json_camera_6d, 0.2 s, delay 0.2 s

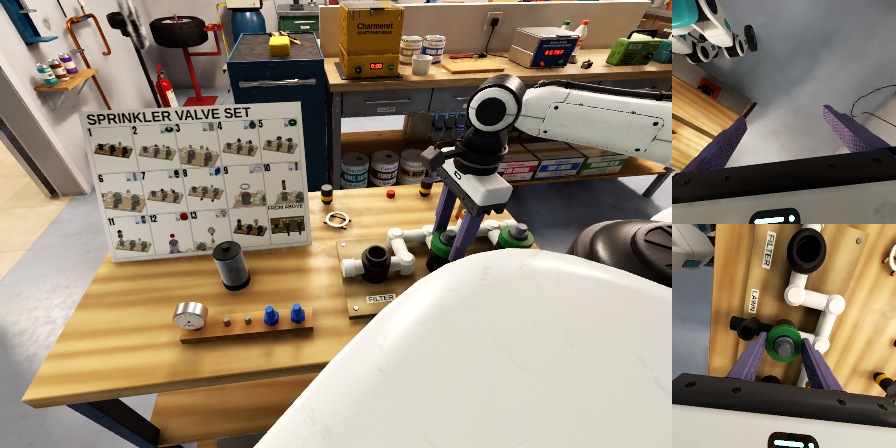R 211 34 570, 0 75 67, -22 -65 73, 57. L -494 275 -81, 0 74 67, -64 51 -57, 128. Base. Head -50 42. Camera 489, 0 -74 -67
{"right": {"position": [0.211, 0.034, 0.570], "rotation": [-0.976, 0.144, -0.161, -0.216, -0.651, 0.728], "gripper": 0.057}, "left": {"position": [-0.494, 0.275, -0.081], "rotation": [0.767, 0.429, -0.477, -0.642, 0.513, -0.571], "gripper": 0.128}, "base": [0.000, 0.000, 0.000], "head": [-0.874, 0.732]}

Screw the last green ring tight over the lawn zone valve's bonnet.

{"right": {"position": [0.210, 0.034, 0.570], "rotation": [-0.980, 0.133, -0.148, -0.199, -0.654, 0.730], "gripper": 0.068}, "left": {"position": [-0.494, 0.276, -0.081], "rotation": [0.767, 0.429, -0.477, -0.642, 0.513, -0.571], "gripper": 0.128}, "base": [0.000, 0.000, 0.000], "head": [-0.872, 0.732]}
